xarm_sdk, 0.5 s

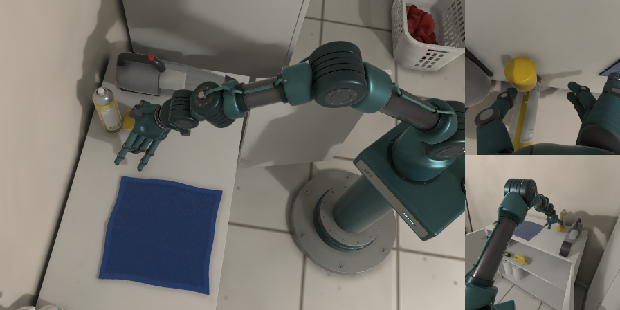R 672 -524 886, 39 -49 -78, 66 74 -13, 90, tips 0 -55 145, 35 102 129, 12 52 147, -12 53 147, -35 102 129. Camera 856 37 2024, -29 -27 -92, -80 60 7
arm.set_servo_cartesian([672.3, -524.4, 885.7, -170.5, 37.7, 144.2])
arm.set_gripper_position(605)
arm.move_thumb(0.0, -55.3, 144.5)
arm.move_index(34.5, 102.4, 129.4)
arm.move_middle(11.5, 52.4, 146.8)
arm.move_ring(-11.5, 52.9, 146.8)
arm.move_little(-34.5, 102.5, 129.0)

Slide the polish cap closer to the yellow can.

arm.set_servo_cartesian([710.9, -485.9, 887.8, -171.4, 37.8, 143.6])
arm.move_thumb(0.0, -54.7, 144.6)
arm.move_index(34.5, 102.4, 128.9)
arm.move_middle(11.5, 51.9, 146.7)
arm.move_little(-34.5, 102.8, 128.5)
